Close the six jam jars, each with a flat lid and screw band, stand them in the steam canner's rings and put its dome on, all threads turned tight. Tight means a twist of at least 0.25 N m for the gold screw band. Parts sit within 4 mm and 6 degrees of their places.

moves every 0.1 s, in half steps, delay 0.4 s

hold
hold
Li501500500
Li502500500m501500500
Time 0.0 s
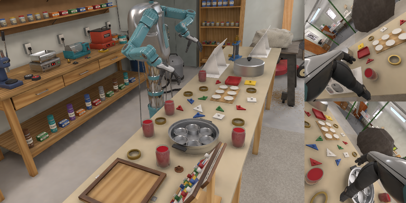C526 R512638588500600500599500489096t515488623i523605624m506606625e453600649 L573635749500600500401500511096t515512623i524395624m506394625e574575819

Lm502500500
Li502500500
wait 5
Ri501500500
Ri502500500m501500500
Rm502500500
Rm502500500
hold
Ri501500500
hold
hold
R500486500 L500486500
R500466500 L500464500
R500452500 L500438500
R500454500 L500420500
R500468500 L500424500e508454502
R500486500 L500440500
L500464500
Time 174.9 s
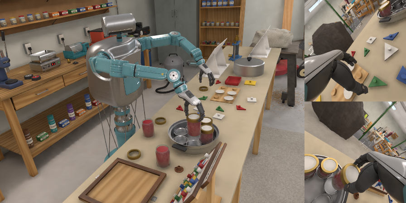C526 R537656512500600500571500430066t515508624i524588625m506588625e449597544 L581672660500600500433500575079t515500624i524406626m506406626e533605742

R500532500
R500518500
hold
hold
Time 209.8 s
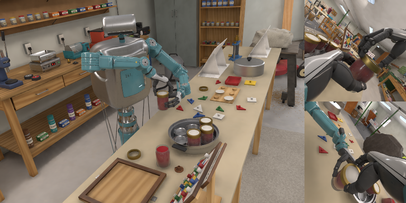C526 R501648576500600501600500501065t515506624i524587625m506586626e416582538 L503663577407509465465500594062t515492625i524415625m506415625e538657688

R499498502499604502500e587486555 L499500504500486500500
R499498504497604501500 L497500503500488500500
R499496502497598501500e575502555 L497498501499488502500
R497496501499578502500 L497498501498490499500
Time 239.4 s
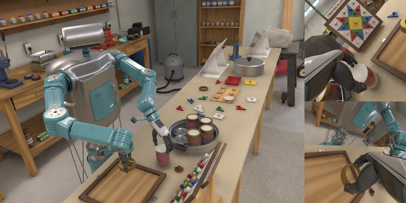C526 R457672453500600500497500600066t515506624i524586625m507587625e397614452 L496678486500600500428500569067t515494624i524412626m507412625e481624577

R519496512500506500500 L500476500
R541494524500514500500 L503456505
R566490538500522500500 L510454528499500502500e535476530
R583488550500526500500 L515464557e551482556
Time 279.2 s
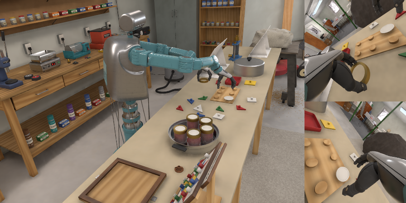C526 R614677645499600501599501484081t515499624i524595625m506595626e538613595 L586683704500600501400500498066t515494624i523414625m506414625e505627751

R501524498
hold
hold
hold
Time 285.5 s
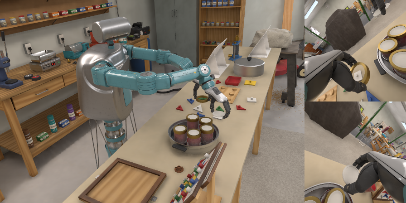C526 R566653508500600500560500420063t515506624i524584625m506584625e480604506 L558663575500600501408500539066t514494624i523414625m506414625e506616652

B494489489
hold
hold
hold
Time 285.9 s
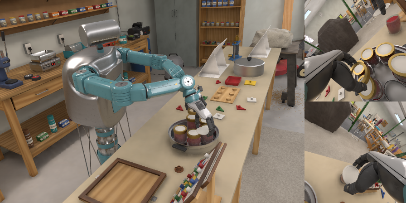C526 R540653474500600500550500414063t515506624i524584625m506584625e454604481 L541663541501600501413500550066t515495624i523414625m506414625e498616623

hold
hold
R507504483500490500500
R515510465500480500500 Lt501464494
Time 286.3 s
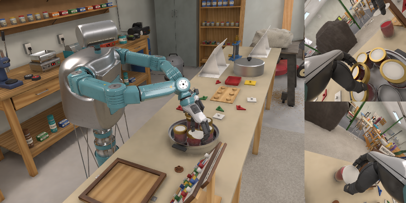C526 R538653472500600500549500413063t515506624i524584625m506584625e453604480 L539663539501600501414500551066t515495624i523414625m506414625e497616622

R521516448500472500500
R523518440500468500500
R521516448501470498500
R516510463499478497500
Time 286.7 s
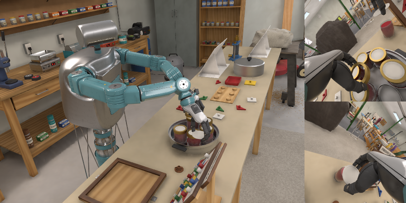C526 R538653471500600500552500414063t515506624i524584625m506584625e453604480 L539663539501600500414500551066t515495624i523414625m506414625e498616622

R508506482
hold
R500500500
hold
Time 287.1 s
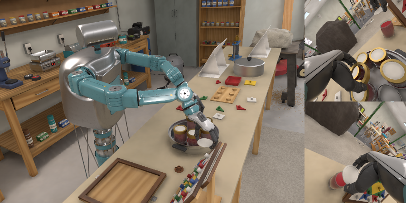C526 R543657458500600500570500428063t515506624i524584625m506584625e453607480 L539663539501600500414500551065t514495624i523414625m506414625e498616622

hold
hold
hold
hold
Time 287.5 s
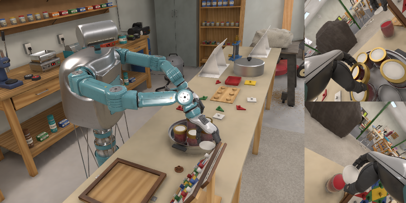C526 R544657457500600500571500430063t515506624i524584625m506584625e453607480 L539663539501600500414500551065t514495624i523414625m506414625e497616622

R501500503502498501500
hold
R501500503500500500500
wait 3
R501518498
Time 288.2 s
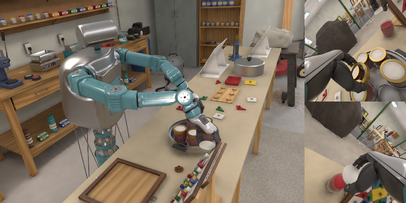C526 R544657457500600500572500431063t515506624i524584625m506584625e453607480 L539663539501600500414500551065t514495624i523414625m506414625e498616622

R501536498
R499546497
R499548497
R499548497
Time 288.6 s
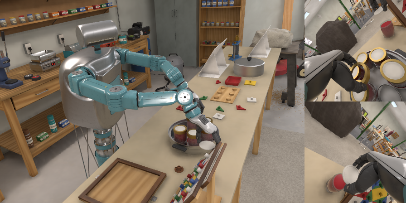C526 R544657457500600500572500430063t515506624i524584625m506584625e453607481 L539663539501600500414500551065t514495624i523414625m506414625e498616622

R498548499
R501542498
R501534498
R500526500
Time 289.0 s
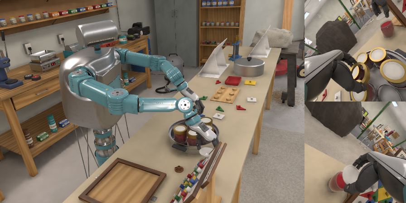C526 R544667457500600500572500430063t515506624i524584625m506584625e453612481 L539663539501600500414500551065t514495624i523414625m506414625e498616622

R500518500
R500516500
R500514500
R498510499
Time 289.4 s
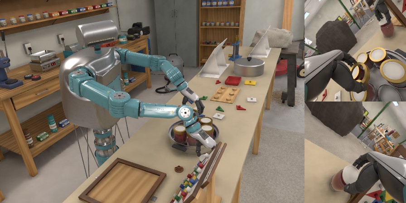C526 R544675457500600500572500430063t515506624i524584625m506584625e454616483 L539663539501600500414500551065t514495624i523414625m506414625e498616622

hold
hold
hold
Rt500501500
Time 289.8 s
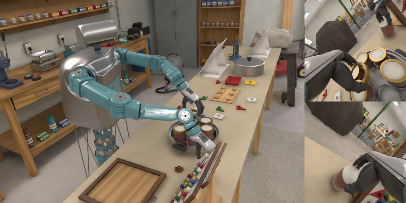C526 R544678457500600500572500430063t515506624i524584625m506584625e454618484 L539663539501600500414500551065t514495624i523414625m506414625e498616622

Rt501500500i500499500
Rt500499500i500501500m500501500
Rt500498500i500502500m500502500
Rt500497500i500503500m500503500
Rt500497500i500504500m500504500
Rt500495500i500507500m500507500
Rt500497500
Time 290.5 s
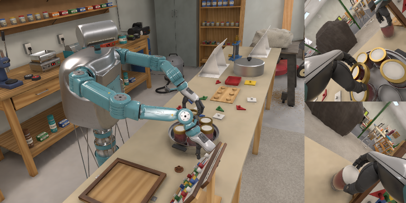C526 R543678457500600500572500430064t515506624i524585625m506584625e454618483 L539663539501600500414500551065t514495624i523414625m506414625e498616622

hold
hold
R500488500 L505496512500498500500
R500466500e499476491 L513492531500492500500
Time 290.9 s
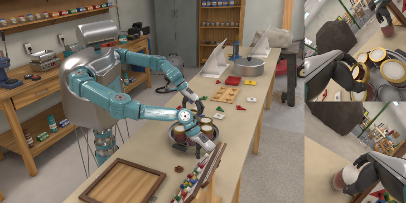C526 R543678457500600500572500430074t515502624i524590625m506590625e454618483 L539663539501600500414500551065t514495624i523414625m506414625e498616622

R494444506 L522484555500486500500
R478432516 L528478576500480500500
R458428526 L534474591500476500500
R440426537 L537472596500476500500
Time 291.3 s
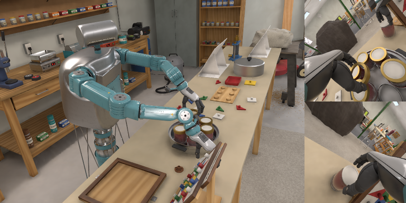C526 R544677456500600500572500430077t515501624i524593625m506592625e454618483 L540662540501600500413500550065t514495624i523414625m506414625e498616623

R428426546 L538472598500476500500e514480569
R423426549 L540472599501474503500e508480568
R423426549 L540470599501474503500e503486562
R423426549 L538472598500476500500e501488561
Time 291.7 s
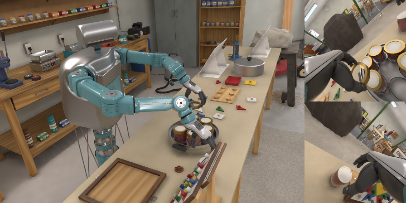C526 R538663460501600500572499430077t515501624i524593625m506592625e448610476 L546658557501600500407501537066t514495624i523414625m506414625e501615634

R423426549 L538472598500476500500e497486562
R423426549 L538472598500474500500e497484556
R423438551 L538470598502474501500
R418460554e464478488 L538472598502476501500
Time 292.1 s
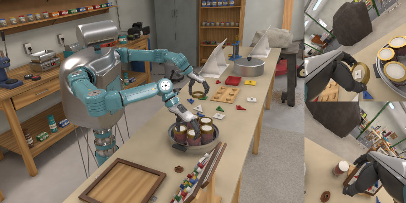C526 R522647470501600499572499430077t515501624i524593625m506592625e435604466 L554652577500600500402500519065t514495624i523414625m506414625e503612648

R429504545e468492490 L538470598500476500500
R455560528 L538470598500474500500
R481604513 L538474598500474500500
R496616505 L540472597500474500500
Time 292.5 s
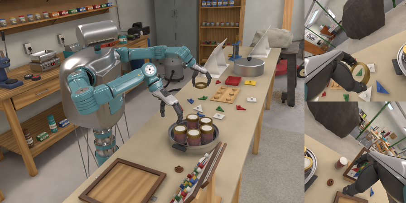C526 R506634481501600499572499430077t515501624i524593625m506592625e426599462 L562646598500600500400500501065t514495624i523414625m506414625e502609661

R497614501 L538472598500476500500
R498610499 L538470598502476501500
R500594500e503528503 L538472598502474501500e495478517
R500570500 L538472598501474498500e496478513
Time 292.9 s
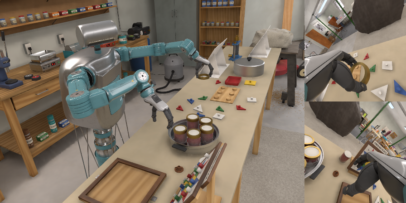C526 R498647486500600500572500430077t515501624i524593625m506592625e420601460 L570640618500600500401500483065t514495624i523414625m506414625e500607670

R500542500 L537472596501476498500e495482509
R500518500 L535474589500478500500e501480496
L531478575500480500500
R500500500 L522484557501486498500
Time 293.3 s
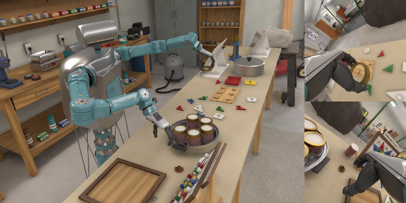C526 R498668486500600500572500430077t515501624i524593625m506592625e421609460 L578634639499600500406499465065t514495624i523414625m506414625e499603674

L514490536503492499500
L505496516
L501498503500498500500
hold
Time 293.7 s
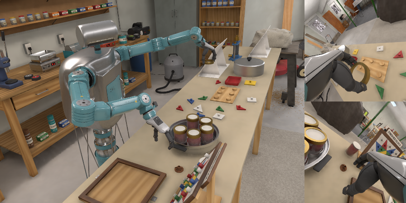C526 R498672486500600500572500430077t515501624i524593625m506592625e421611461 L585628657500600499413499451065t514495624i523414625m506414625e499599674

L500500500
hold
hold
L502500501
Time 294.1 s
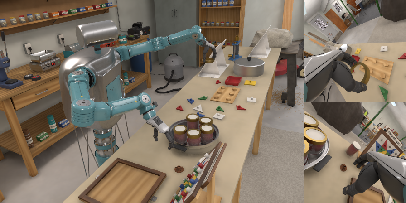C526 R498672486500600500572500430077t515501624i524593625m506592625e421611460 L586628660500600500414500449065t514495624i523414625m506414625e499598674

hold
hold
L500500500
hold
hold
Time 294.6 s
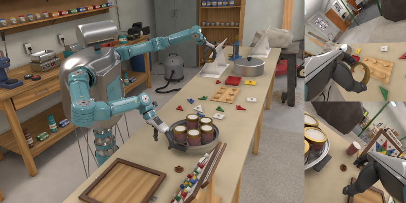C526 R498672486500600500572500430077t515501624i524593625m506592625e421611460 L586628660500600500414500449065t514495624i523414625m506414625e499598673

B500498496
B499492484
B497483468
B495474453
L498496493503500499500 B494467442
B493464435
B493463433
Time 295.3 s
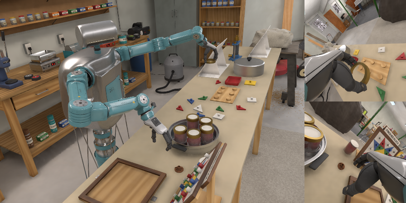C526 R491672479500600500568500427077t515501624i524593625m506592625e413611456 L588628648500600499412499453065t514495624i523414625m506414625e501598665

B493465436
B494470444
B495476455
B497484470
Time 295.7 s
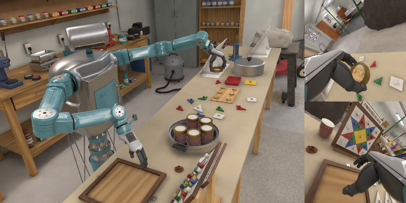C526 R460672448500600500553500415077t515501624i524593625m506592625e379611442 L587628596500600500404500471065t514495624i523414625m506414625e506598630

B499493487
B501496491
R503498503499500502500 B502491480
B504482462
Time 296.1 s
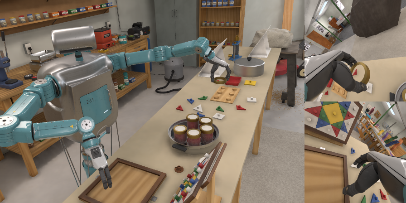C526 R435672432501600500541500409077t515501624i524593625m506592625e356611436 L581628561500600501401500484065t514495624i523414625m506414625e505598607

B506474448
B506468438
B506466433
B506466432
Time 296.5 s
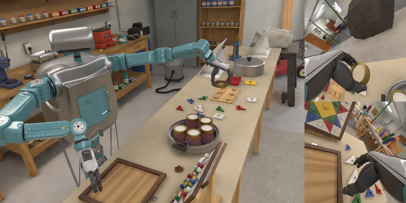C526 R426671427500600500537500407077t515501624i524593625m506592625e348611435 L579628548500600500401500489065t514495624i523414625m506414625e504598599

B506468436
B506473444
B505479456
B503486472
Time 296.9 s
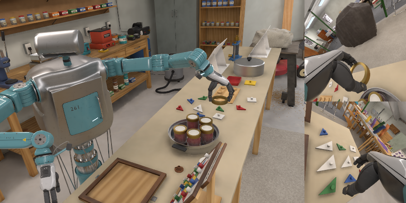C526 R391672407500600500518500402077t515501624i524593625m506592625e318611431 L564628497500600500400500508065t514495624i523414625m506414625e502598564

B501494488
hold
hold
hold
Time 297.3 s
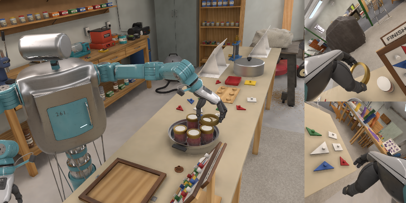C526 R360672397500600500502500400077t515501624i524593625m506592625e289611433 L545628458500600501403500524065t514495624i523414625m506414625e493598532

hold
hold
hold
hold
